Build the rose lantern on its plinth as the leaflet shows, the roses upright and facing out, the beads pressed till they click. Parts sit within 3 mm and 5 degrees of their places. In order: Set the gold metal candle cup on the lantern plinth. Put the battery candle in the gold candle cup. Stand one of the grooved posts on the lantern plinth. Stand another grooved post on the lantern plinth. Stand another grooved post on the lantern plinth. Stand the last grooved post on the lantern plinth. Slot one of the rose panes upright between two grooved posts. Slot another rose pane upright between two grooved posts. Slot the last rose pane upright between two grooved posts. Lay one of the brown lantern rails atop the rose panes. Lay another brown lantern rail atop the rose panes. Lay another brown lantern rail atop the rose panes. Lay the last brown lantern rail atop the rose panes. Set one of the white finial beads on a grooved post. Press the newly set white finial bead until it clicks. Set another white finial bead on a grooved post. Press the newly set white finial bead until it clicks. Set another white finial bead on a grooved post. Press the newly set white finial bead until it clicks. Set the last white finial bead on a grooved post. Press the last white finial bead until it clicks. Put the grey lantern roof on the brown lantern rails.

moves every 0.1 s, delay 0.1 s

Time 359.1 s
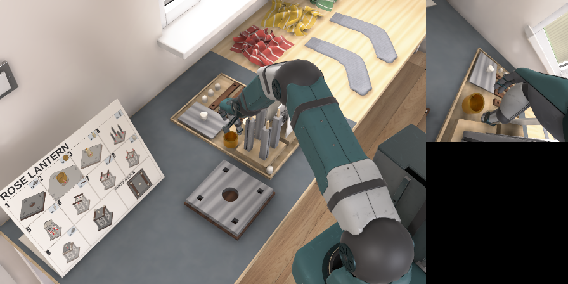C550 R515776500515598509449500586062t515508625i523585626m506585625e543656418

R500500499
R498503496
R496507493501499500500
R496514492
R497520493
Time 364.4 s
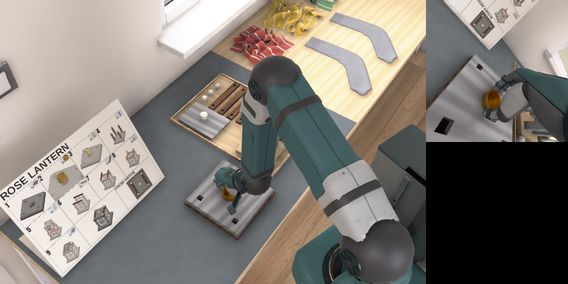C550 R512787441512599512435499576044t515516624i523575625m507575625e530647410

Rt500497500i500503500m500503500
Rt500495500i500506500m500505500
Rt500493500i500510500m500510500
Rt500495500i500511500m500507500
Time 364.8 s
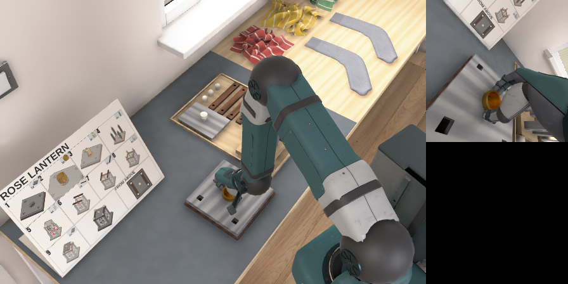C550 R512787441512599512434499576054t515511625i523579625m507580626e530647410

Rt500498500i501510500
hold
hold
Ri500501500
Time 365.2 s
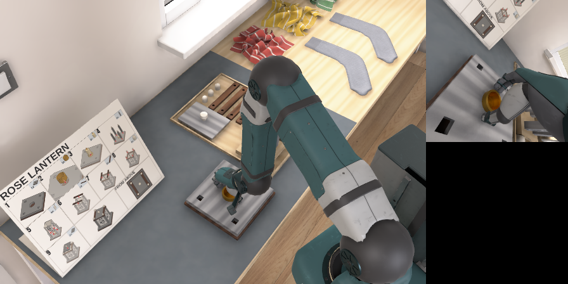C550 R512787441512599512434499576063t515509625i524588625m507584625e530647410

Ri500499500
hold
Ri500498500
R499495499
R497489497499500500500i500497501
R491480492499499501500
R484472486498498502500i500498500
R477466481498497502500
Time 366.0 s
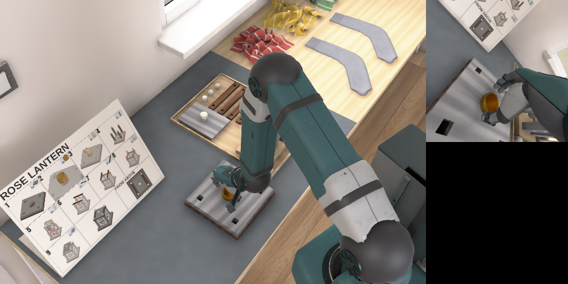C550 R510781439511599511434499575061t515509625i524585626m507584625e529639406

R473465478498496503500
R471465476497496503500
R470466476497496503500
R470466475497496503500
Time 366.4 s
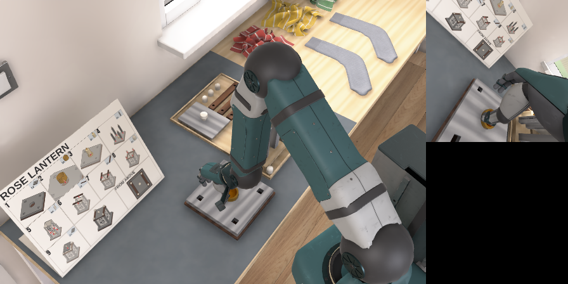C550 R499766430507599508430499571061t515509625i524584625m507584625e526625395

R470467474497496503500
R469467474496496503500
R469467475496496503500
R471469476497497502500
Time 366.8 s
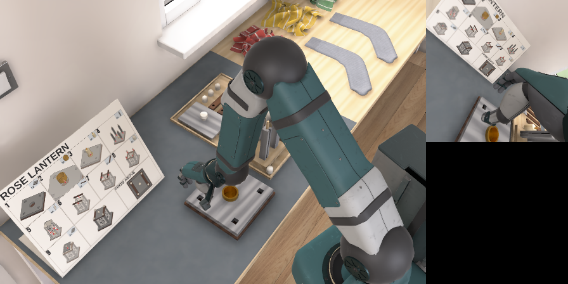C550 R486752419502600504426499567061t515509625i524584625m507584625e525614382

R475473478497497502500
R481481484498498502500
R487488490498499501500
R493494495
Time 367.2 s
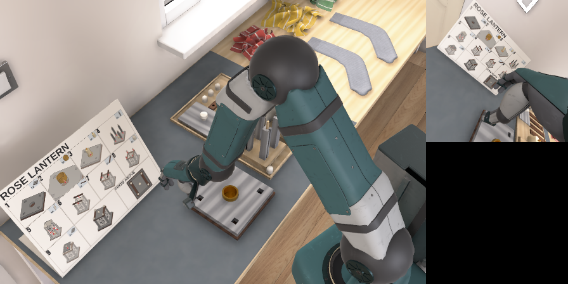C550 R478742411500600501423499564061t515509625i524584625m507584625e527608374

hold
hold
hold
B500500501
B500500510
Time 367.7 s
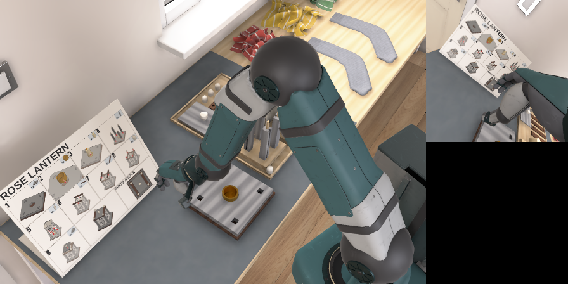C550 R476741410500600500423500564061t515509625i524584625m507584625e527607374

B500500527
R500500499 B500500545
R500500499501499500500 B500500558
R500500499 B500500564
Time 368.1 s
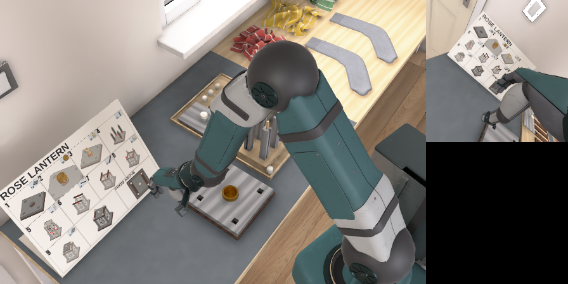C550 R471741401500600500418500557061t515509625i524584625m507584625e524607367

B500500563
B500500554
B500500540
B500500521
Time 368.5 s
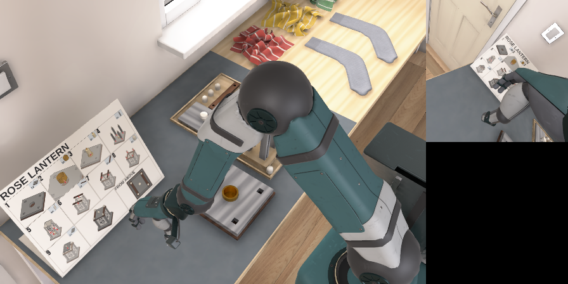C550 R464741381499600500409499542061t515509625i524584625m507584625e522607358

R500500501 B499500506
B495500499
B489500499
B484500500
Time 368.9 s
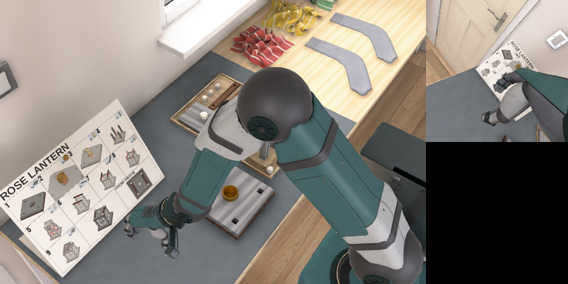C550 R464742380500600501408499540061t515509625i524584625m507584625e523607359

B479500501
B474500502
B469500502
B464500502
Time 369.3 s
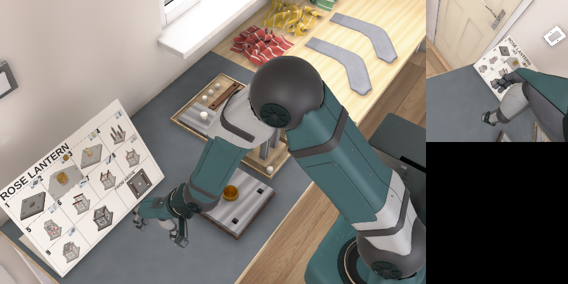C550 R469742387500600501408499539061t515509625i524584625m507584625e529607367

B459500502
B455500503
B451500503
B447500504
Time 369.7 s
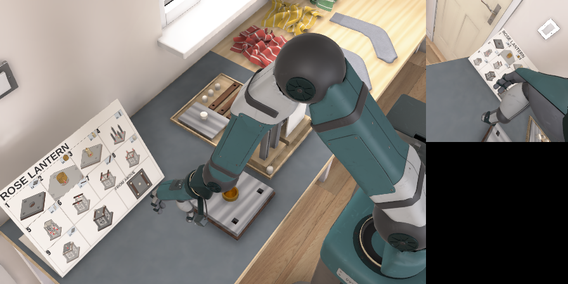C550 R480741400499600500408499539061t515509625i524584625m507584625e540607381

B443500504
B440500504
B437500504
B434500504
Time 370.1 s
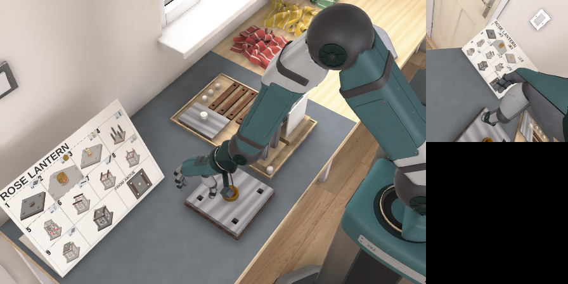C550 R494741418499600500407499538061t515509625i524584625m507584625e555607401

B431500504
B429500504
B427499505
B425499505
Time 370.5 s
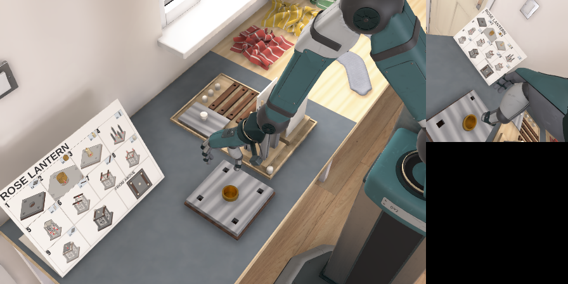C550 R511741440499600500407499537061t515509625i524584625m507584625e572607424

B423500503
B423500502
B423500505
B422499505
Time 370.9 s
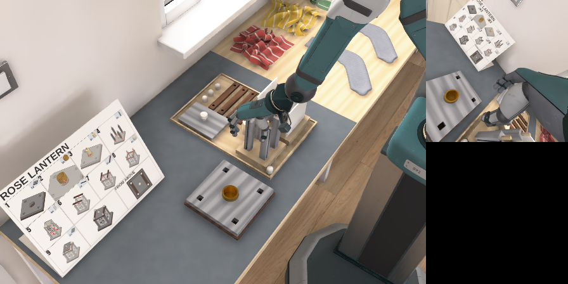C550 R529741465499600500407499536061t515509625i524584625m507584625e591607449

B422499505
B422500504
B423500503
B424500504
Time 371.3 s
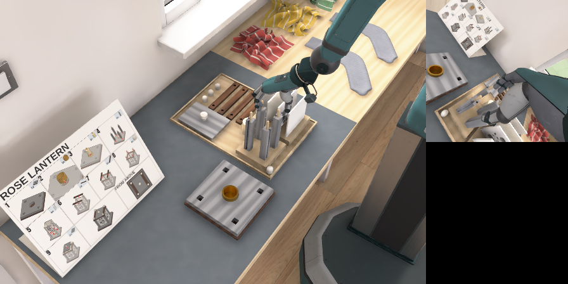C550 R548741490499600500406499534061t515509625i524584625m507584625e610607475

B426500505
B428500504
B430499505
B432499505
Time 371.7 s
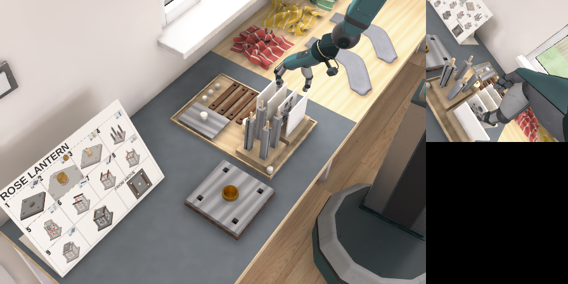C550 R565741514499600500406499533061t515509625i524584625m507584625e627607500

B435500503
B439500501
B442500503
B445500504
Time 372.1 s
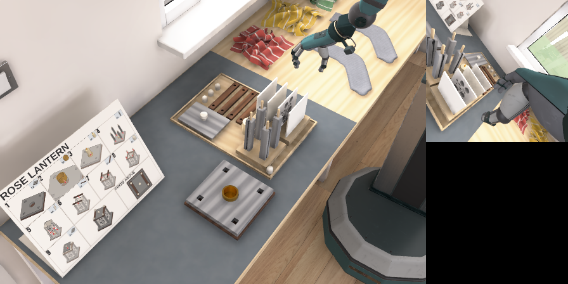C550 R579741535499600500405499532061t515509625i524584625m507584625e641607521

B449500503
B453500503
B457500503
B462500502
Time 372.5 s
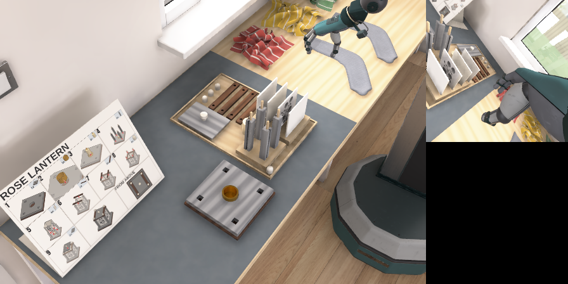C550 R590741552499600500405499531061t515509625i524584625m507584625e652607537

R500500500 B467500502
B472500502
B476500502
B481500501
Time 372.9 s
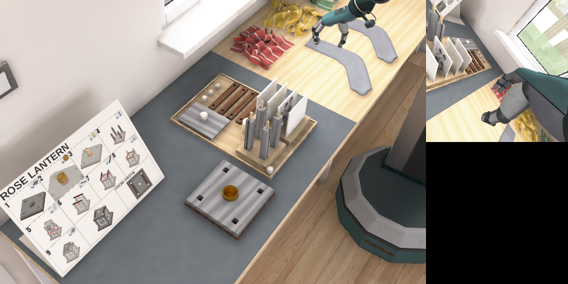C550 R597741562499600500405499531061t515509625i524584625m507584625e658607547

B487500500
B492500500
hold
hold
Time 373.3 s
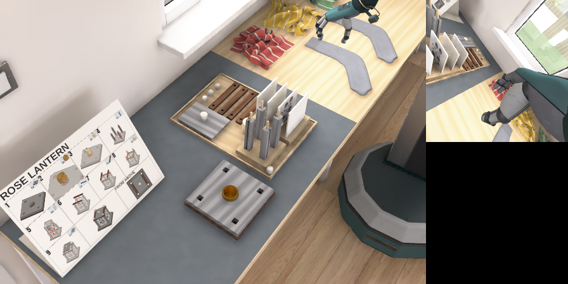C550 R600741566499600500405499531061t515509625i524584625m507584625e660607551

R500499500
R499494499
R495490496500499500500t500504500i500495500m500495500
R484492487500496500500
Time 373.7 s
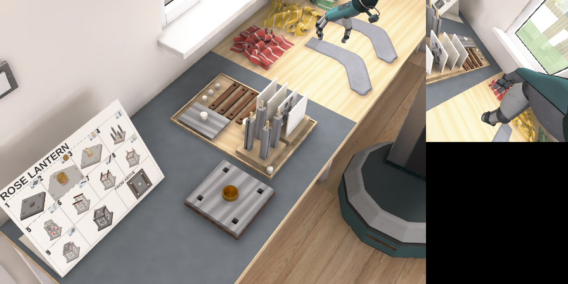C550 R600740566499600500405499531061t515509625i524584625m507584625e662606550

R472498477500493500500t500504500i500495500m500495500
R463506470500491500500t500499500i500499500m500499500
R459511467500491500500t500504500i500498500m500498500
R458512465500491500500t500503500i500499500m500499500
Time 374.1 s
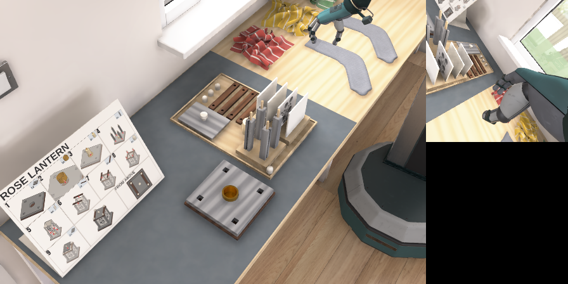C550 R588740557500600500402500521052t515512625i524579625m507579626e655611545

R457512465500491500500t500505500i500497500m500497500
R457512464500492500500t500501500i499500500m500500499
R457513464500493501500i500501500m500501500
R458512464500493501500i500501500
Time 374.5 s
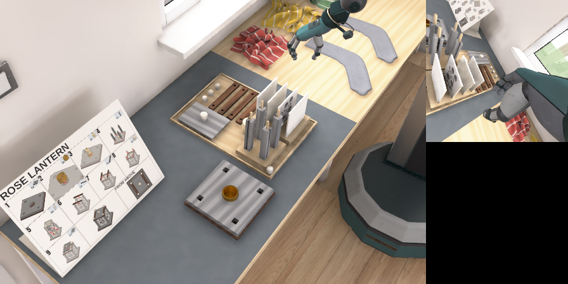C550 R570745542500600500400500508047t515516625i523578625m507577625e645620539

R458512464500493501500
R457512464500494501500
R457513465500494500500
R458513465500494500500
